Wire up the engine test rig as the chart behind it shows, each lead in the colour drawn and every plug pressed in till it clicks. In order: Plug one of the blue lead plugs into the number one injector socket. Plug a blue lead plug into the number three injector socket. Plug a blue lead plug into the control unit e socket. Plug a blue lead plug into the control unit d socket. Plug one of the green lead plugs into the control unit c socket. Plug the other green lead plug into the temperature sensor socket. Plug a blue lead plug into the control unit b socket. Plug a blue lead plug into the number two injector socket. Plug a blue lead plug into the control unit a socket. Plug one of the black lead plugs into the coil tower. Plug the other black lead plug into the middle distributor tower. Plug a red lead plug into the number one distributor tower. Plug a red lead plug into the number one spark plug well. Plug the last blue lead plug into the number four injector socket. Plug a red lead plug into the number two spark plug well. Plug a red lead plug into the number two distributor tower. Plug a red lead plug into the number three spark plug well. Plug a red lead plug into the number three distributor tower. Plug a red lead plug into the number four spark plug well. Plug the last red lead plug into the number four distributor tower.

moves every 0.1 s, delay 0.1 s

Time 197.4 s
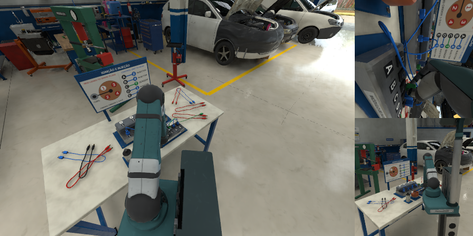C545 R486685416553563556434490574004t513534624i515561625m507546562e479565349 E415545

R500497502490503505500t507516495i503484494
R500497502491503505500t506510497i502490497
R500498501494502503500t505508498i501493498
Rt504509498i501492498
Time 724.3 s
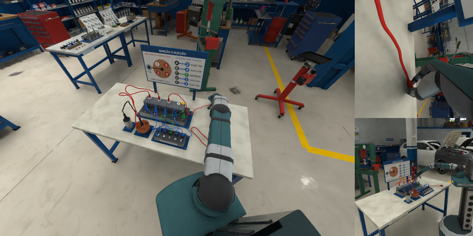C549 R589698471549585518466500594002t515536624i516560626m507545564e555611359 E481549

R500472500
R500472500
R500480500
hold
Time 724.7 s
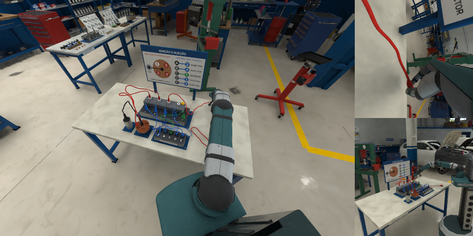C549 R589686471550585518466500594003t515535625i516561626m507545563e555601359 E481549

hold
hold
hold
R497489492503506506500t501510497i501490497
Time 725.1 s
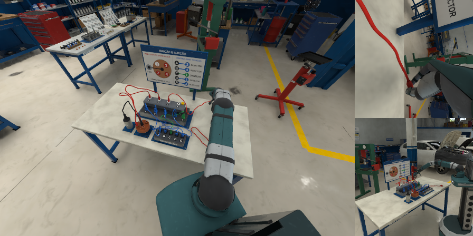C549 R589685471549585518466500594003t515535625i516561626m507545563e555601359 E481549

R493478484505511511500t501512496i502488496
R491470479507514514500t501513495i502487495
R491471479507514514500t501512496i502488496
R492472479506514515500t501514495i502486495
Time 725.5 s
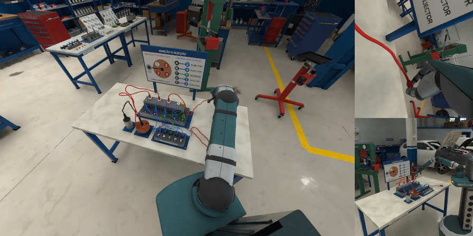C549 R585676464537591518484487598002t515535624i515560626m507545563e554583354 E481549

R493473479506514515500t502517494i503484494
R493472479506514515500t502519493i503481493
R492473479507513514500t503521492i504479492
R492474479507513514500t503523490i504477490
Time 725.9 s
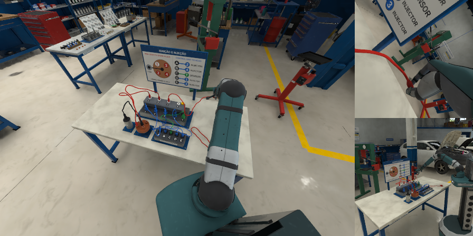C549 R582666456523595521504477597002t515535624i516560626m507545563e553572349 E481549

R491477478506513515500t503525490i504476490
R490480478506513515500t503524490i500476489
R489484478507512515500t506522491i497476488
R488488477507512515500t509522491
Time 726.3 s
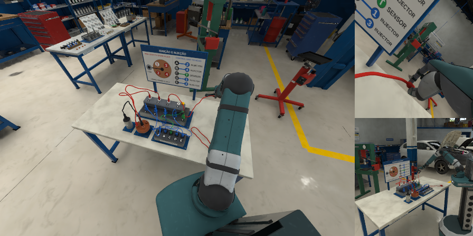C549 R577657448507596528527471592000t511538623i520560626m507545563e551560341 E481549

R487491477507512516500
R486493476507511516500t511523491i502476490
R486495476507511516500
R485495476507511516500t509522492i503479492
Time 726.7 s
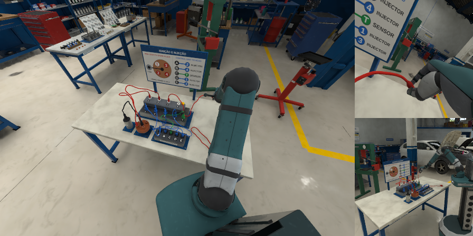C549 R571653437490591540550470581002t516536624i515560626m507545563e549551332 E481549

R485495476507510517500t505521492i504481492
R485495476507510517500t502517494i503483494
R485495476507510517500t501519492i504481492
R485495476507509517500t500518493i503482493
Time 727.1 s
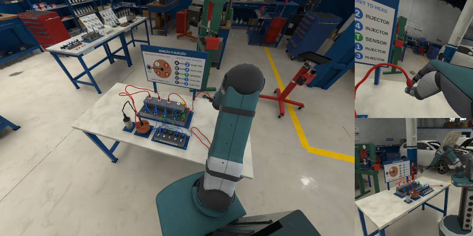C549 R565650429477583550566475571002t519536624i516560626m507545563e547547328 E481549

R485496476507509517500t500519492i503480492
R485496476507509517500t501522492i503478491
R484495475507509518500t502524490i504476490
R484495475507508518500
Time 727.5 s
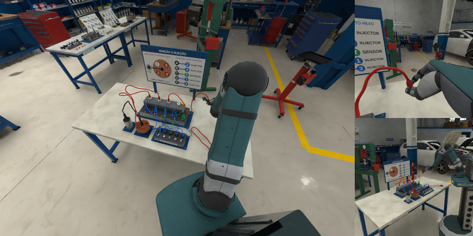C549 R558647418465568564581488558001t516536624i520560626m507545563e544542322 E481549

R485496477507507517500i500475489
R490498486504504511500i504476489
hold
R498500500500500501500t504517494i502482493
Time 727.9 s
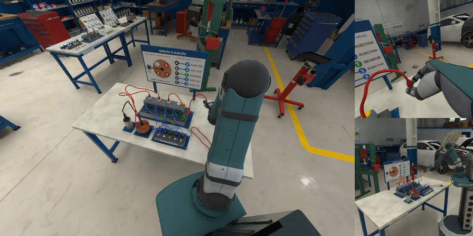C549 R553646412459558570586498551001t516536624i518560626m507545563e543540319 E481549

Rt503510497i499488496
hold
Ri500488496
Ri502489496
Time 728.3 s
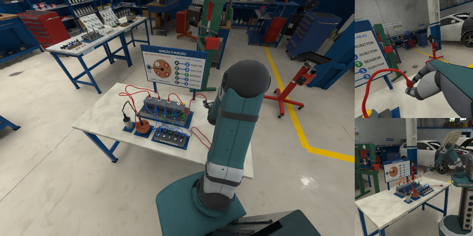C549 R553646412459558571586498551002t517535624i515560626m507545563e543540319 E481549

hold
hold
hold
hold
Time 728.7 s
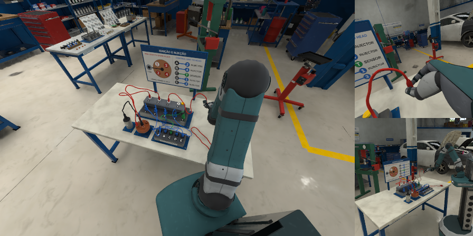C549 R553646412459558570586498551002t517535624i516560625m507545563e543540319 E481549

hold
hold
Rt501512496
hold
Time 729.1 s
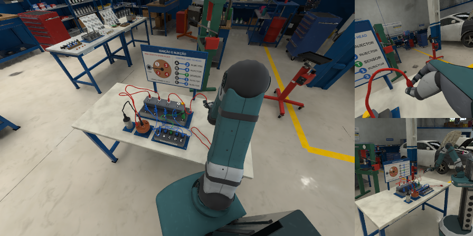C549 R553646412459558570586498551002t517535624i516560625m507545563e543540319 E481549

hold
hold
hold
hold
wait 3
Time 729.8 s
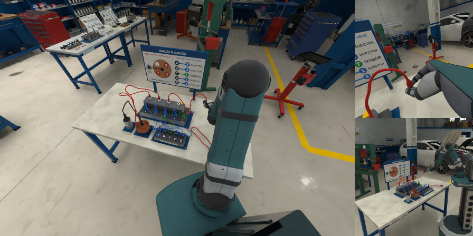C549 R553646412459558570586498551002t517535624i516560625m507545563e543540319 E481549

Rt500511496
hold
hold
hold
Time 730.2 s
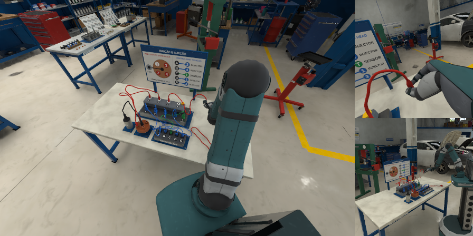C549 R553646412459558570586498551002t515535624i516560625m507545563e543540319 E481549

hold
hold
hold
hold
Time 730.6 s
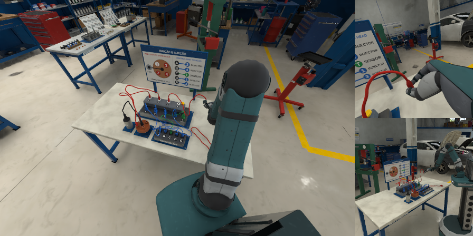C549 R553646412459558570586498551002t515535624i516560625m507545563e543540319 E481549

hold
hold
hold
hold
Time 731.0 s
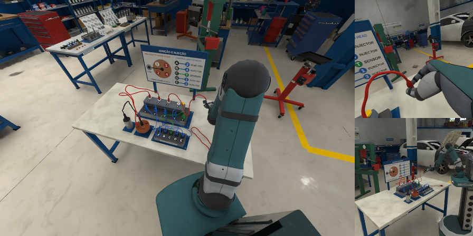C549 R553646412459558570586498551002t515535624i516560625m507545563e543540319 E481549

hold
hold
hold
hold
hold
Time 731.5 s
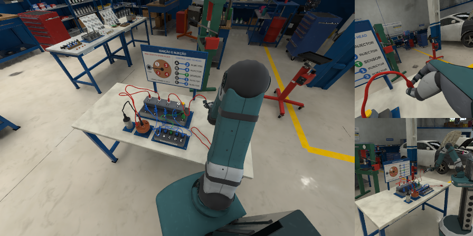C549 R553646412459558570586498551002t515535624i516560625m507545563e543540319 E481549

hold
hold
hold
hold
hold
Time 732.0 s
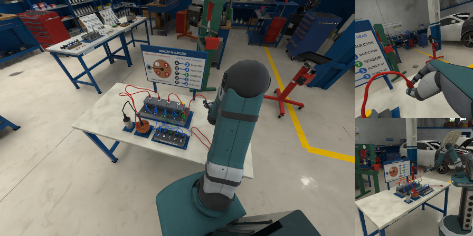C549 R553646412459558570586498551002t515535624i516560625m507545563e543540319 E481549

hold
hold
hold
hold
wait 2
